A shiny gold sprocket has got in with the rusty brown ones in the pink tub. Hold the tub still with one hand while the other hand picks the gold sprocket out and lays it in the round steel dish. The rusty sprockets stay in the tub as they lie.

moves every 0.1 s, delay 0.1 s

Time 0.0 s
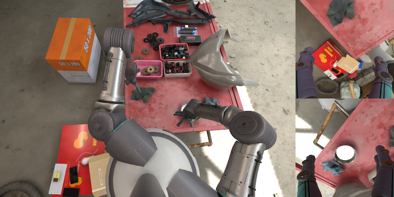C569 R544684294500600500425500566083t500450596i508549597m492549597e567599265 L479688342500600500575500434083t500550596i508451597m492451597e478590330

hold
R502494500500506501500 L501495503501504501500t500496500i500504500m500504500
R506486501501514504500 L503487509502511502500t500493500i500507500m500507500
R512476501502524507500 L506477517503518503500t500490500i500510500m500510500
R515467501503534509500 L508470523505525505500t500489500i500511500m500511500
R517461502503539510500 L509466526506530506500t500491500i500510500m500510500
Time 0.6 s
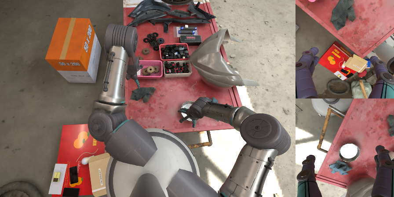C569 R548674294492600504452492587083t500450596i508549597m492549597e573591260 L481679349496600506556507417068t500540596i508461597m492461597e482584327

R518459502503541511500e521474472 L509464528506531506500t500493500i500504500m500504500
R518459502503542511500e519476470 L509463530506531506500i500504500m500504500
R518459502503542511500 L509464530506531506500t500493501i500509500m500509500
R518459502503542511500 L509465530506531506500t500505500i500501500m500501500
R517459502503542511500 L510465530506531506500t500503500i500500499m500500499
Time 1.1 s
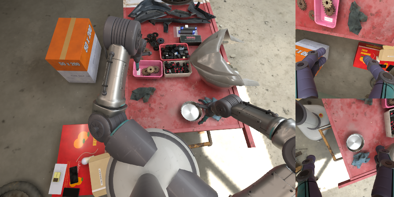C569 R558651296481596522532484594083t500450596i508549597m492549597e581577244 L487659366492597521498521402050t500532597i508470597m492470597e483574322

R517459502503542511500 L510466531506531506500t500500499i500501500m500501500
R518459502504541511500 L510468533506532505500t500498499i500499500m500499500
R517459502503541511500 L509473533505530505500
R516460502503540511500 L508479532505526505500
R514466502503535509500e489483484 L506489526505521504500
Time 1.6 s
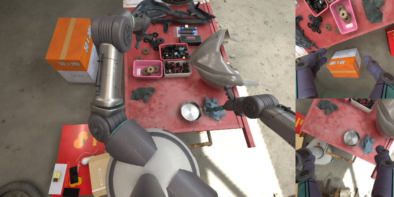C569 R568628297487590542591494542083t500450596i508549597m492549597e577563231 L492643384498594534444527422053t500533596i508468597m492468597e477575323

R511474502502527507500 L503500519504516503500
R507484501501517505500 L502505511502510502500
R503494500 L501504505
R501499500500501500500 L500501501
hold
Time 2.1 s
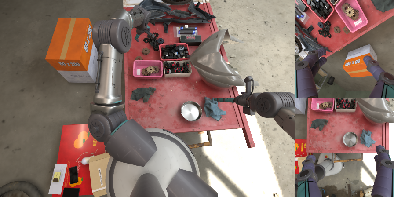C569 R571621298493588547599500515083t500450596i508549597m492549597e574560227 L493644389501593537432528433054t500533596i508468597m492468597e476580326

hold
R499501499
R499503499e499503500 L500503499e499504500
R500506500e499507500 L500507499e499508500
R500509500e500511500 L500509500e499511500
R500513500e500513500 L500512500e500513500
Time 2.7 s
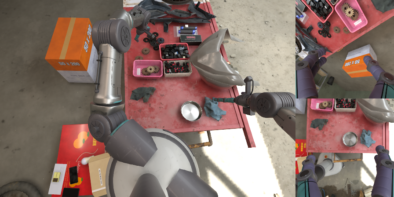C569 R571621298493588546599500516083t500450596i508549597m492549597e574560227 L493644389501593537432528432054t500533596i508468597m492468597e475581326

R500516500e500516500 L500516500e500516500
R500519500e500519500 L500519500e500519500
R500521500e500521500 L500521500e500521500
R500524499e500522501 L500524500e500522501
R500524499e500521501 L500524499e501522501
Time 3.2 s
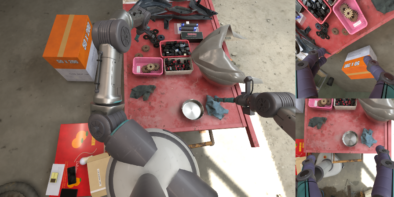C569 R571622298493588546599500516083t500450596i508549597m492549597e574561228 L493644389501593537432528432054t500533596i508468597m492468597e476582326

R500522500e500521501 L500522499e500521500
R500522500e500521501 L500521500e500521500
R499521500e500520500 L500520500e500521500
R500520500e500520500 L500520500e500520500
R500519499e500520500 L500520500e500520500
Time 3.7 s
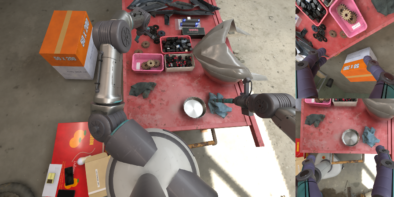C569 R571623298493588546599500516083t500450596i508549597m492549597e574561228 L493645389501593537432528432054t500533596i508468597m492468597e476582326

R500519499e500520499 L499519500e500520500
R500520500e500521500 L499520499e500520500
R500519500e500521500 L500520499e500520500
R500520500e500520500 L500520500e500521500
R500520500e500520500 L500519500e500520500
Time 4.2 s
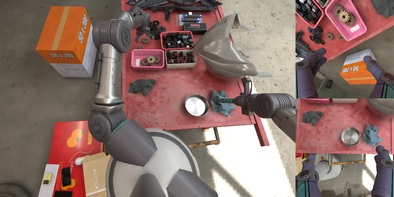C569 R571623298493588546599500516083t500450596i508549597m492549597e574561228 L493645389501593537432528432054t500533596i508468597m492468597e476582326

R500519500e500520500 L500519500e500520500
R500520500e500520500 L500521500e500521500
R500521499e500520500 L500521500e500521500
R500520499e500520500 L500519499e500520500
R500519500e500520499 L500519499e500519500
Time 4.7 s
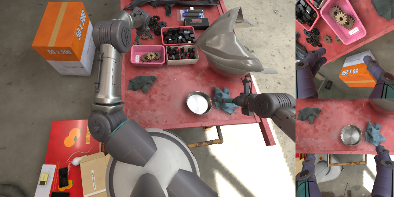C569 R571623298493588546599500516083t500450596i508549597m492549597e574561228 L493646389501593537432528432054t500533596i508468597m492468597e476582326

R499519500e500520500 L500519500e500520500
R499519500e500520500 L500519500e500520500
R500520500e500520500 L500520500e500521500
R500520500e500520500 L500520500e500521500
R500519500e500520500 L500519500e500520500
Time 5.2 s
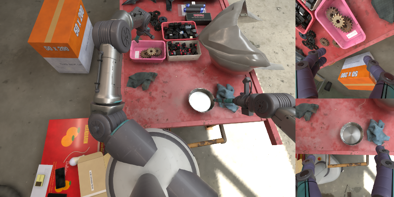C569 R571623298493588547599500516083t500450596i508549597m492549597e574560228 L493645389501593537432528432054t500533596i508468597m492468597e476581326

R500520499e500520500 L500520500e500520500
R500520499e500520500 L500520500e500520500
R500520500e500520500 L500520499e500520500
R500519500e500520500 L500519499e500519499
R500519500e500520500 L500519500e500520500
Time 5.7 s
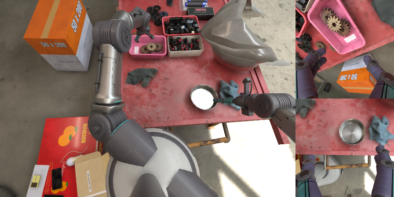C569 R571623298493588546599500516083t500450596i508549597m492549597e574561228 L493645389501593537432528432054t500533596i508468597m492468597e476582326

R500519500e500520500 L499519500e500520500
R500520500e500520500 L499520500e500520500
R500520500e500520500 L500520500e500520500
R500519500e500520500 L500519500e500520500
R500520499e500520500 L500520500e500520500
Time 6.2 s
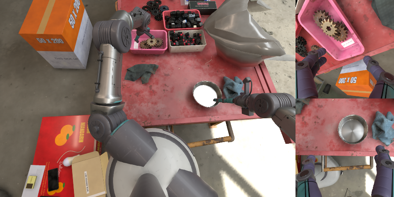C569 R571623298493588546599500516083t500450596i508549597m492549597e574561228 L493645389501593537432528432054t500533596i508468597m492468597e476582326

R500520499e500520500 L500519500e500520500
R500520500e500520500 L500520500e500520500
R500519500e500520500 L500520499e500520500
R500519500e500520500 L500519499e500520500
R500517500e500520499 L500517500e499519499
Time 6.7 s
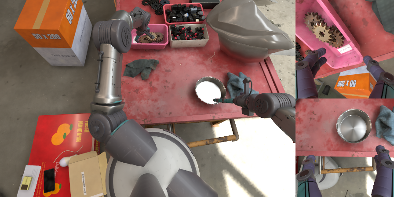C569 R571623298493588546599500516083t500450596i508549597m492549597e574560228 L493645389501593537432528432054t500533596i508468597m492468597e476581326

R500514500e500519498 L500514500e499518499
R500511500e500515498 L500511500e499514499
R499508500e500509499 L500507500e500509500
Re500504500 L500504500
R500502499
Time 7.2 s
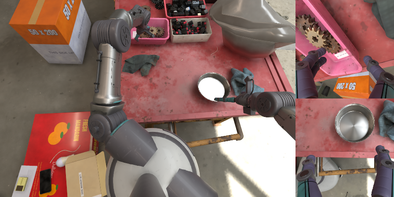C569 R571621298493588547599500516083t500450596i508549597m492549597e574560227 L493643389501593537432528432054t500533596i508468597m492468597e475580326

hold
hold
L499509505500498505500t500499500i500501500m500501500
L498518510500496510500t500495500i500504500m500504500
L499522512500495513500
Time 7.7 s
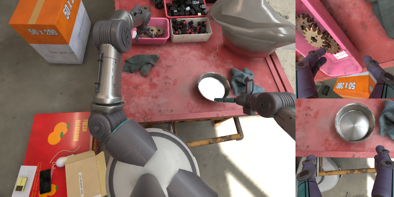C569 R571621298493588546599500516083t500450596i508549597m492549597e574560227 L493646391495593537432524431053t500533596i508468597m492468597e480584328

L500523511500495513500i500504500m500504500
L500520508500496510500t500498500i500505500m500505500
L500515506501497507500t500498500i500505500m500505500
L500511505501499504500t500497500i500505500m500505500
L500508504t500495500i500505500m500505500
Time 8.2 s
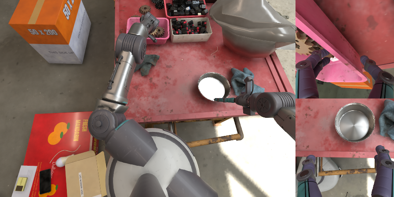C569 R571621298493588546599500516083t500450596i508549597m492549597e574560227 L492656396475590537434512426042t500528596i508475597m492475597e488600330

L500504502499501500500t500495500i500505500m500505500
L500501500499502501500t500495500i500505500m500505500
L500500500499503501500t500495500i500505500m500505500
L500500500499504501500t500495500i500506500m500506500
L499500500499503501500t500495500i500506500m500506500
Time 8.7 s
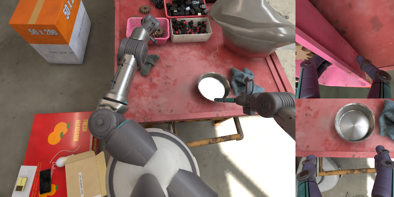C569 R571621298493588546599500516083t500450596i508549597m492549597e574560227 L492658396475590536431510429028t500521596i508482597m492482597e488602330

L500499500500503501500t500495500i500506500m500506500
L500500500500503502500t500495500i500506500m500506500
L500500499499503502500t500495500i500506500m500506500
L500500499498505502500t500495500i500506500m500506500
L499499499498508502500t500495500i500502500m500506500
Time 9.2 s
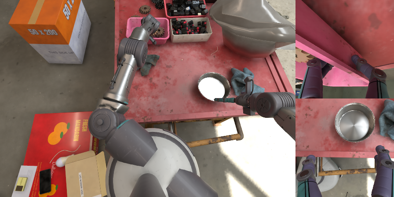C569 R571621298493588546599500516083t500450596i508549597m492549597e574560227 L492658396475590537426507433013t500514596i508489597m492490597e488602330

L496500498498511503500t500499500i500501499m500506500
L492500497498513503500m500506500
L489500496499514502500t500495498i500511496m500504498
L486500496500515501500t500488495i500520493m500508495
L485500496500515500500t500481490i500525489m500512492
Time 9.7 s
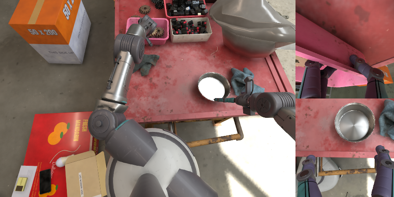C569 R571621298492588546599500516083t500450596i508549597m492549597e574560227 L489658395480590539413502451010t500512596i508484598m492498596e483594330

L487500496500515500500t500480489i500525489
L490500497500513500500
L493500499500511500500i500523490m500505497
L496500500t500481490i500524489
Li500523490
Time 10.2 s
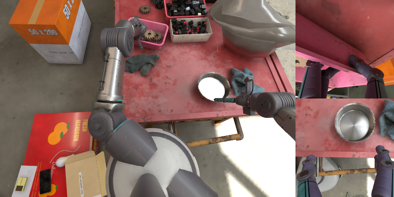C569 R571621298493588546599500516083t500450596i508549597m492549597e574560227 L483658394489590543404502471005t500511595i508486598m492503593e476590330

hold
hold
Rt500503500i500497500m500497500 L498500499500504502500
Rt500505500i500495500m500495500 L496500499500508503500i500524489
L494500499500513503500i500523490
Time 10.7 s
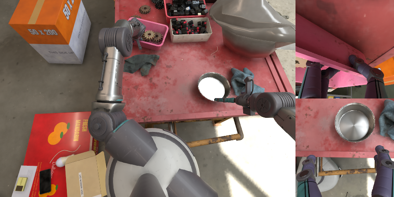C569 R571621298493588546599500516082t500453596i508546597m492546597e574560227 L483658394489590543403500476005t500511595i508486598m492503593e475590330

R499500501t500504500i500496500m500496500 L494500500500517502500
R494501506501500500500t500512502i500492502m500492502 L495499501500519501500
R488502512t500500499i500499500m500499500 L497500502501519501500
R482503518502500499500t500504501i500496501m500496501 L507500503501519499500
R478504523503500499500t500520500i500483500m500483500 L517500502500520498500
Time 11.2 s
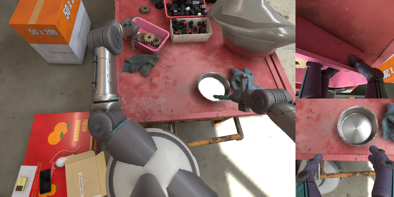C569 R566622303493587548599499516070t500459597i508541598m492541598e571559233 L482658395503590544400500507005t500512596i508486598m492503593e467591330

R477505525504500499500t500502500i500499500m500499500 L524500498500520499500
R477506525504501499500t500494498i500505498m500505498 L527500491501519500500
R477507524504501499500 L528500481501519501500i500524488m500504498
R477508524504500499500 L526500474500518500500
R478508525503500499500 L524500469500513500500i500522490
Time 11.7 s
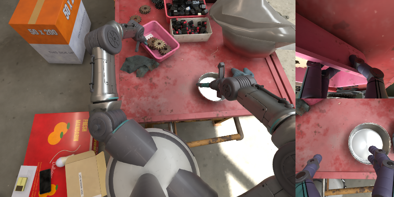C569 R554626317495584554599496515072t500458596i508541597m492541597e560561246 L495658388518590540408501539005t500512596i508487598m492503593e466589330

R478509525503500499500t500499500i500501500m500501500 L521500467500508499500i500524489
R478510525504500500500 L519500465
R478511524504500500500 L518500464500503500500
R480514524503500499500 L517499464500503500500
R481516524503500499500e485521520 L516499465500503500500
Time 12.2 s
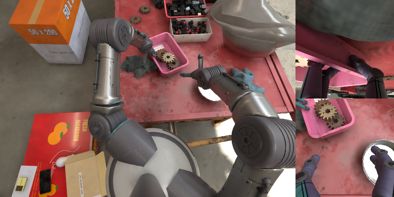C569 R542632331496581559599494515074t500457596i508542597m492542597e549569258 L506658369522589539411502546004t500511596i508488598m492504593e478576323

R483518523503500499500e498526519 L515500467500503500500
R485520521503500499500e509531518 L514500470
R489519518504501499500e511531515 L511499476500502501500
R493518514e508528511 L508499482500501500500
R496515509502500499500e506522508 L505500490499496497500
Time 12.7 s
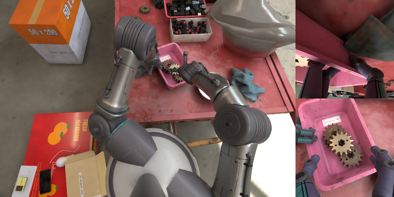C569 R535641341498578563599492513074t500457596i508542597m492542597e550582266 L512658356523590538413502549004t500511596i508488598m492504593e492571315

R499511506502500499500e503515505 L502500497497491496500
R500506503e502508502 L501499499498493497500
L500499500i500520489m500504497
hold
hold
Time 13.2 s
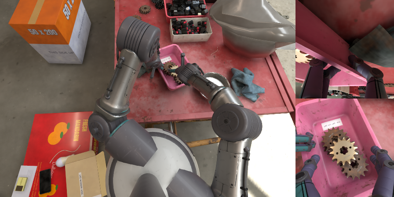C569 R534646343499577564599491513074t500457596i508542597m492542597e552589268 L513658354523589538408507540002t500510595i508490597m492503593e494570314

R499503506499499500500
R498507512e503526506
R498513512498498500500e504535506
R500517510498498500500e503540504
R501518506e501533503
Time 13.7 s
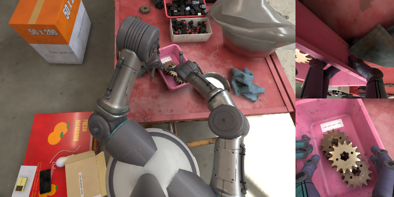C569 R533651348497578562598491516074t500457596i508542597m492542597e553603271 L513658354523590538408507540002t500510595i508490597m492503593e494570314

R501516502499501500500e499523501 Le500500500
R500511500e499516500
R500508500
R500506500
R499505500
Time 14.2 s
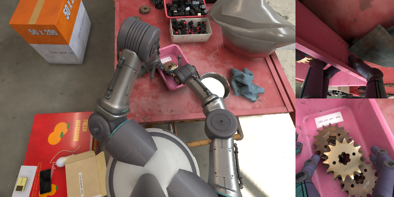C569 R534658349497579561598491515074t500457596i508542597m492542597e552612271 L513659354523589538408507540002t500510595i508490597m492503593e494571314

R500502500
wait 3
Rt500504500i500496500m500496500 Lt500483491m500506496
Rt500508500i500493500m500493500
Rt500511500i500490500m500490500
Rt500510500i500489500m500489500
